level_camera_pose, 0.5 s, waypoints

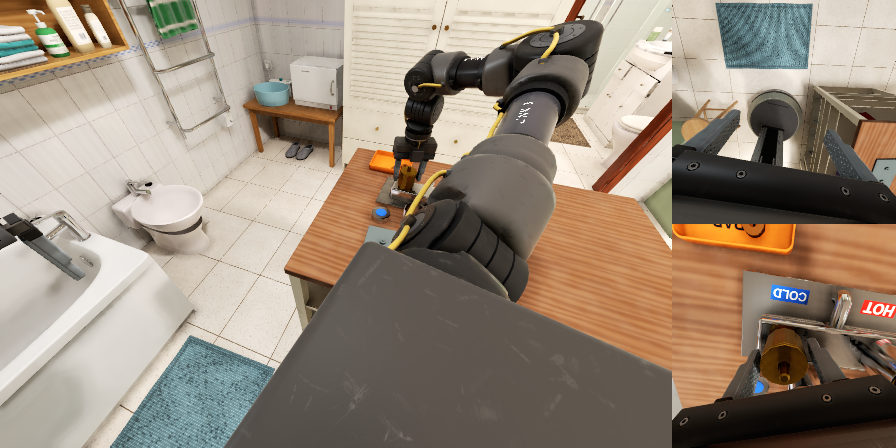R 221 455 647, 0 100 0, 100 0 -3, 60. L -354 258 121, 0 100 0, 52 0 86, 110. Base. Head -59 46. Camera 542, 0 72 70, 100 0 0
R555614412500600500600500497060 L412564280500600500552500586110 B500500500 E500500

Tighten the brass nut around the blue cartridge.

R555614412500600500594500535060
